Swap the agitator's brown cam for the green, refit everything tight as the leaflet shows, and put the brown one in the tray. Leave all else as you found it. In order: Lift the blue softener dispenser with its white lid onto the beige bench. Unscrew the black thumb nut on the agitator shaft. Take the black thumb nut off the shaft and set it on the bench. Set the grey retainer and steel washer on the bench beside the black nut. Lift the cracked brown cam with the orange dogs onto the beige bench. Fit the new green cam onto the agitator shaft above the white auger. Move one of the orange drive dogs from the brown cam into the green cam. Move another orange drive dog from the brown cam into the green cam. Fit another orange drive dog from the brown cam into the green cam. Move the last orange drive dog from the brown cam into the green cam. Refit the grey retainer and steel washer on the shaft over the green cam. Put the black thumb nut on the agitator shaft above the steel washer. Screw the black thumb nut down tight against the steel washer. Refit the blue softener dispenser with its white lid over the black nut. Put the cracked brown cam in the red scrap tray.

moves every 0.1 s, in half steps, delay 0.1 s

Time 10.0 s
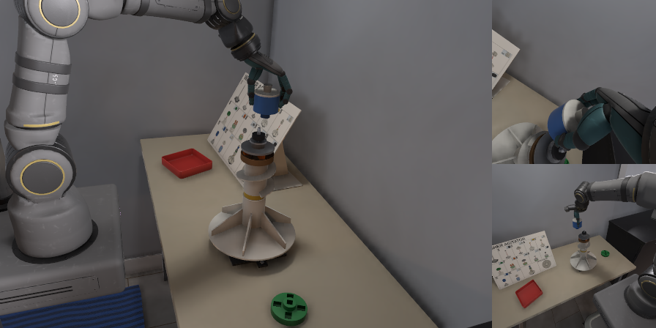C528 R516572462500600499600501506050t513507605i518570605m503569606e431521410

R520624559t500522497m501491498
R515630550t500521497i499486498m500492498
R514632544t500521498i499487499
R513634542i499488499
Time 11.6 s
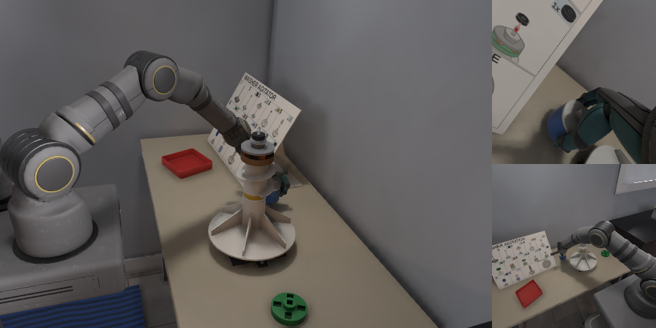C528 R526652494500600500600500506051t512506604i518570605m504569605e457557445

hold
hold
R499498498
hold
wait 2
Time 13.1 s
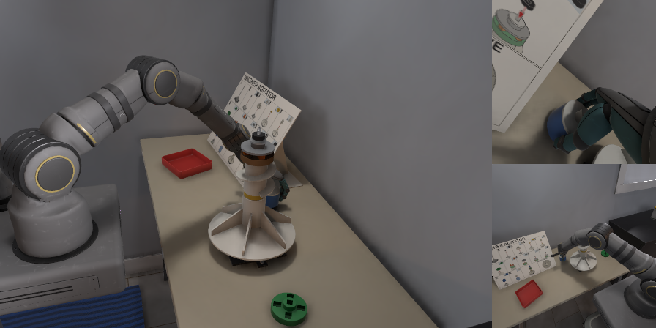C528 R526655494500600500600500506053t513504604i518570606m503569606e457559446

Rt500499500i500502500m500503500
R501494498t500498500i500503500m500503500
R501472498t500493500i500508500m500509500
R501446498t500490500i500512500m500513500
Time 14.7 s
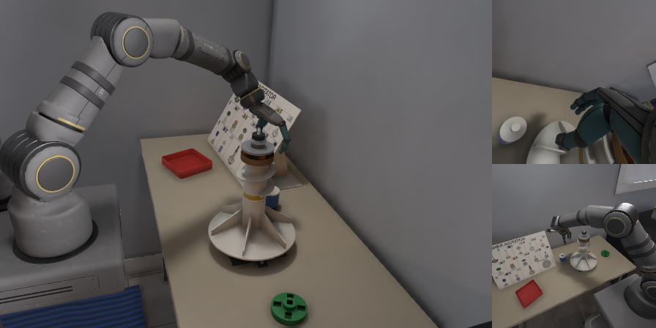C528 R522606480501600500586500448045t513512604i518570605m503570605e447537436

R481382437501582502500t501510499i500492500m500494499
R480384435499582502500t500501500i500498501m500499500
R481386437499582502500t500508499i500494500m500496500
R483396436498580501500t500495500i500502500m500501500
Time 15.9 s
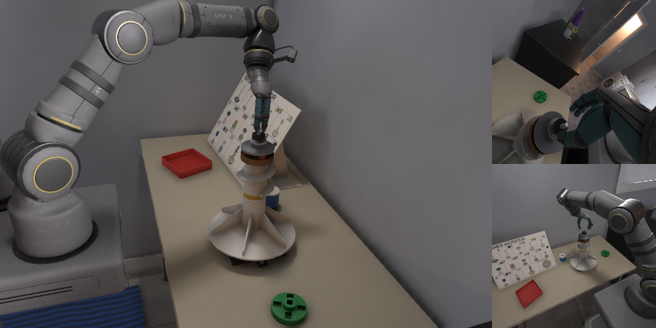C528 R513582452500600500498500400039t513514604i518566605m503566605e449535431

R501538498t500505500i500495500m500495500
Rt500505500i500495500m500495500
Rt500504500i500495500m500495500
Rt500504500i500495500m500495500
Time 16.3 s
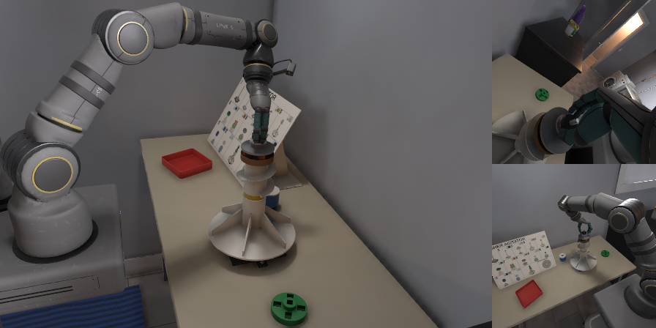C528 R514588451500600500498500400031t513517604i518562605m503561605e449535430

R499500498t500501500i500495500m500495500
Rt500498500i500495500m500495500
Ri500495500m500499500
Ri500497500m500501500
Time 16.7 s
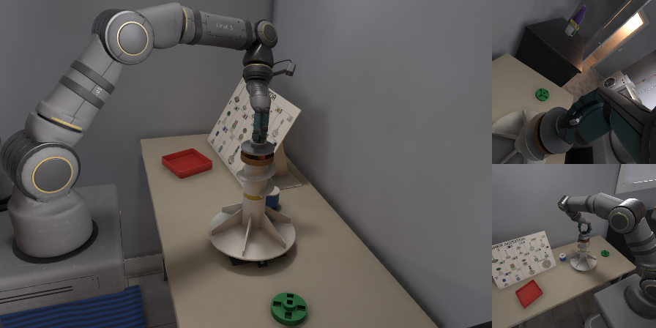C528 R513588451500600500498500400025t513518604i518555605m503556606e449535430

Rt500507499i500496499m500498499
Rt501512498i499494498m500496499
Rt500509499i499495498
Rt500510498i499494498m500496499
Rt501511497i500493497
Rt501512497i500492497m500495498
R500498500500476500500i500492498
R500498500500434500500
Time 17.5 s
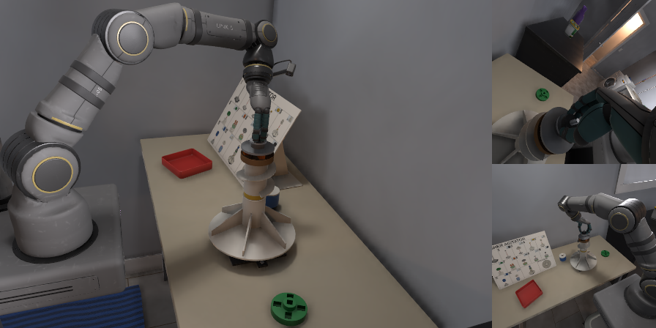C528 R514588451500600500498500400022t513520604i518554605m503555605e449535430

R501498502500392500500
R498498501500366500500
R498498501500352500500t497513497i499492497
R498498501500348500500t496514496i499491497m501495498
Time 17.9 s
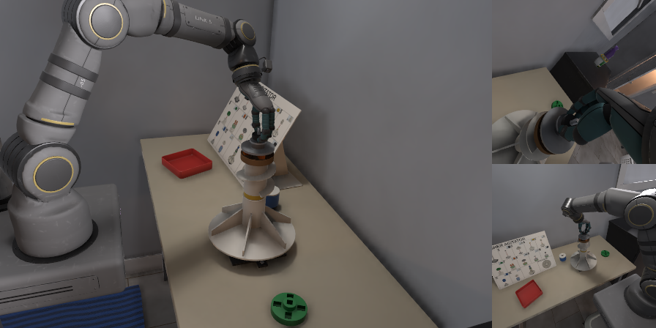C528 R514588452500600500555500417020t516521604i518553605m503554605e440527424

R498498501500352500500t496516495i499490496
R498498499499362498500
R497498497499372498500t495516495
R497498497502384499500t495515496m501494498
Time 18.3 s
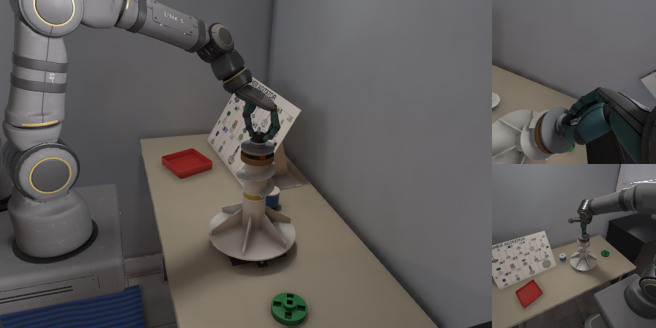C528 R513588453499600500599501487019t516522604i517554605m503555605e428520409

R498498494502394499500
R500498494502402499500
R501498491501404498500
R504498493501402498500
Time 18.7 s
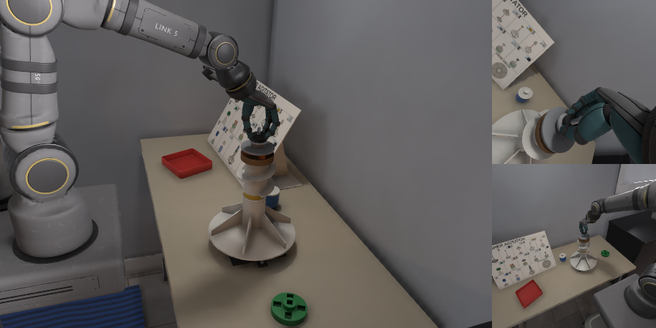C528 R512588453499600499588501548020t514522604i517554605m504556605e424519404

R504498493502398499500
R505498494502384499500
R505498494502368499500
R506498494502356501500
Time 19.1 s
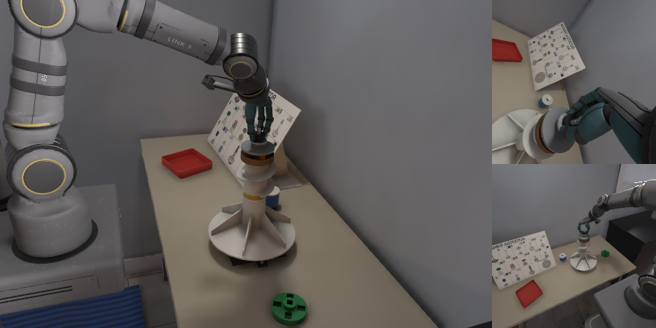C528 R512588452500600499543501590020t514522604i517554605m504556605e430520406

R506498494502348501500
R506498494502346501500
R507498496502346501500t496515495m500493497
R507498496502348501500
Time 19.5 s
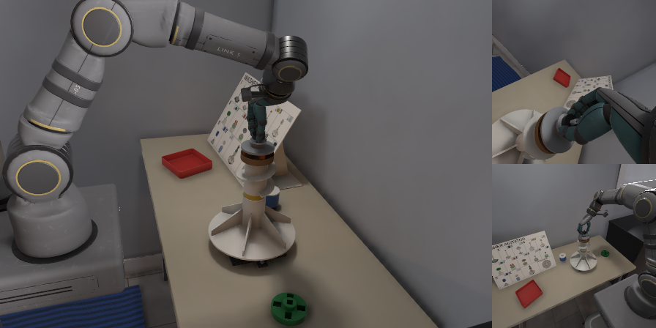C528 R512588452500600499468501595020t514522604i517554605m504555605e448527412

R508498498501350502500t496513496i500491497
R506498498501384502500t498505499i500496499m500497499
R504498501501430502500t500499500i499500500m501500500e545552509
R504498501501470502500t500498500i499501500m500501500
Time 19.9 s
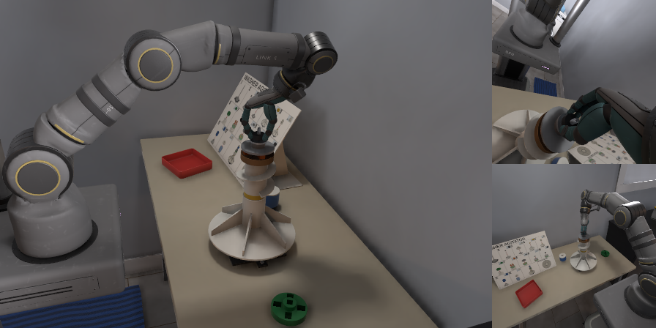C528 R512588451500600500406500534021t515522604i518555605m504556605e464542418

R504498499500494500500t499498500i500501500m500502500
R502498499500538500500t499498500i500501500m500502500
R500498500500588500500t499496500i500504500m500505500
R500498500500628500500t499497500i500505500
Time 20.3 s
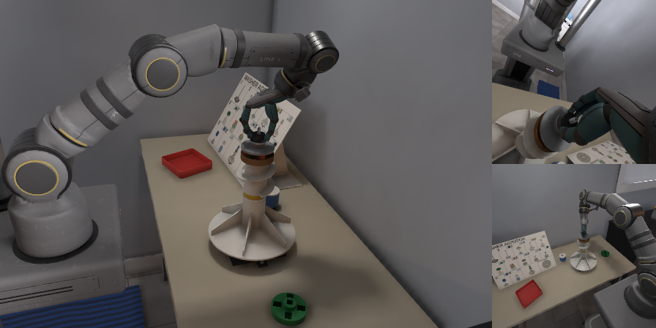C528 R513588452500600500407500537026t515519604i518558605m504558605e466544417

R500498500500646500500t498498500i500505500
R500498500502652499500
R500498500502654499500i500501500
R502500499502654499500
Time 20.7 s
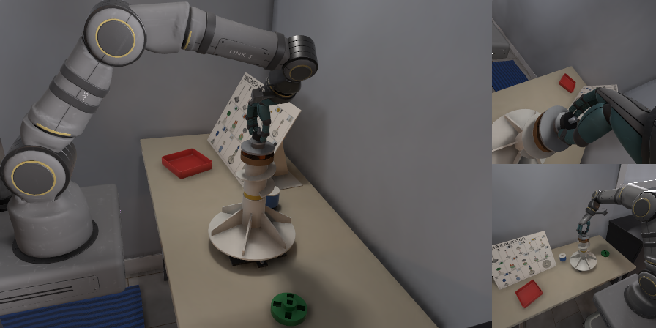C528 R513588452500600499466501594033t513517604i518563605m504563605e453530409

R502500499500652500500
R502500499502640499500
R502500499502626499500
R502500499502614499500
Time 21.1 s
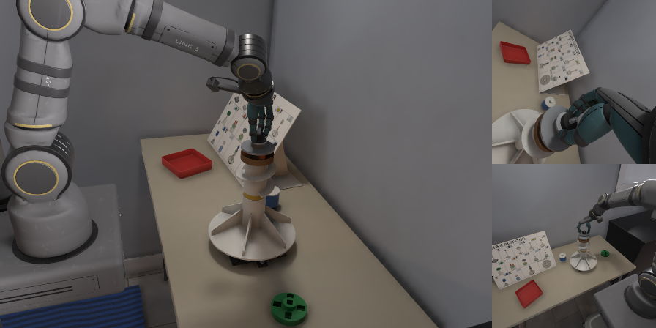C528 R513588452500600499550501587034t513516604i518563605m504563605e432521405

R504498501500606500500
R504498501501600498500
R504498501501596498500
R504498501501602498500
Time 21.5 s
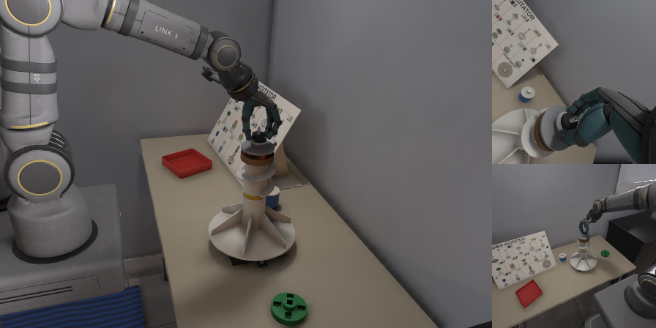C528 R513588452499600499591501542034t513516604i518563605m504563605e424519404

R506498500499612498500
R508496498499624498500
R507496496499636496500
R505498496499646498500
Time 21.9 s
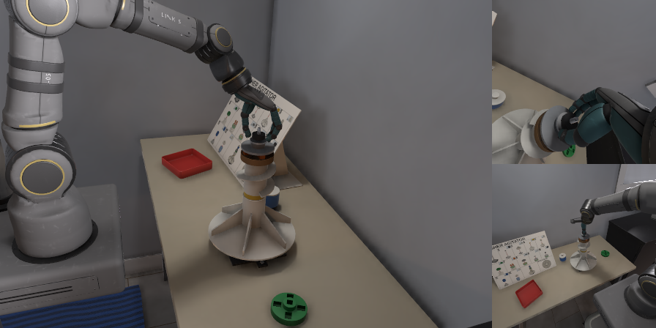C528 R513588452499600500597501478034t513516604i518563605m504563605e427520407

R503498497499652498500
R503500497499654498500
R501500496498654501500
R499502496498638501500t500504500i500496500m500495500
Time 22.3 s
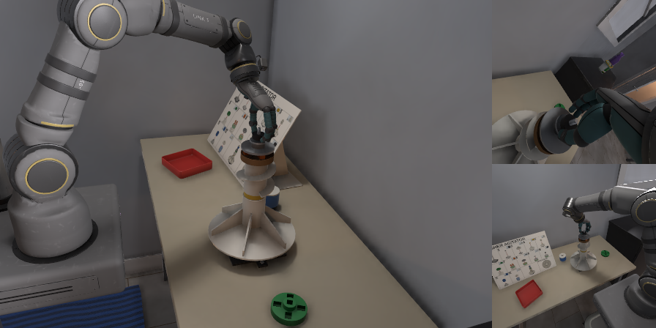C528 R514588452500600501544501410034t513516604i518563605m504563605e441526419

R497502497498600501500i500495500
R499500496498562501500t500504500i500495500m500495500
R499498496500538500500t500499500i500495500m500495500
R501498496500532500500i500495500m500495500
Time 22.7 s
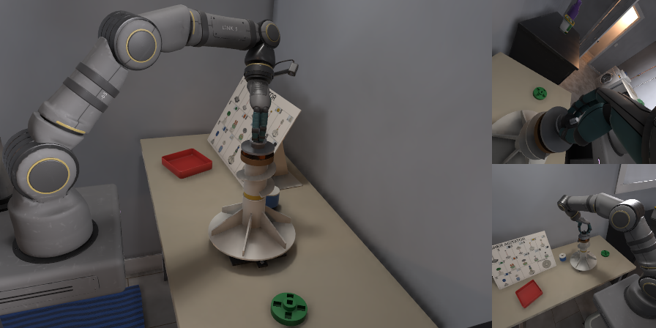C528 R513588452500600500488500401026t513519604i518558605m504558605e453536428

R501500498500530500500i500495500m500499500
R499500498501530502500t500501500i500499500m500498499
R499502498501530502500t501509498i500495498m500496498e514522517
R499502498501530502500t501516497i499491497m500494498e499522536
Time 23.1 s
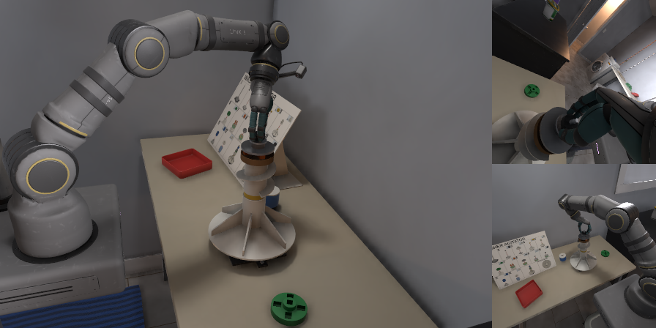C528 R513588451500600500471500404025t513518604i518555606m504556606e456540430

R498500499501528498500t501513497i499493497e485520546
R496496501501522496500t501513497i499493498e481514539
Rt501515496i500492497m500494498
Rt501516496i500490497
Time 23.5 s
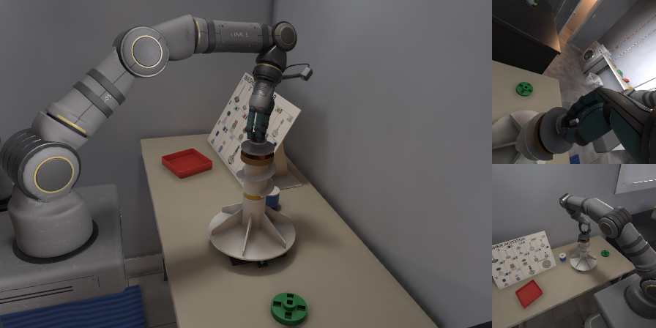C528 R513588451501600500456501410021t513520604i518553605m504555605e455543436

Rt501517496
Ri499490497
Rm500493497
R500498500501494502500
R502498499499458502500
